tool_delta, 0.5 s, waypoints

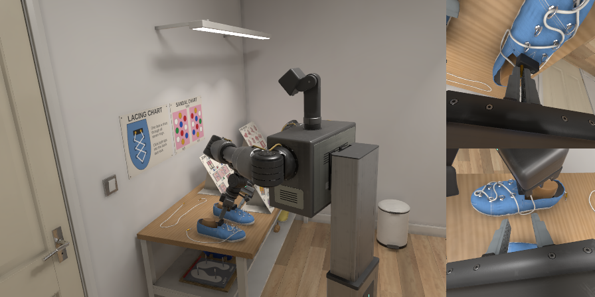R 13 721 1570, -56 68 -48, -82 -39 41, 36. L -62 744 1496, -44 90 3, -8 0 -100, 5. Base. Camera 852, -2 25 97, 100 7 0

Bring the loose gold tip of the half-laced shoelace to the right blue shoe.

R500500500 L497500486500500500515 B500500500
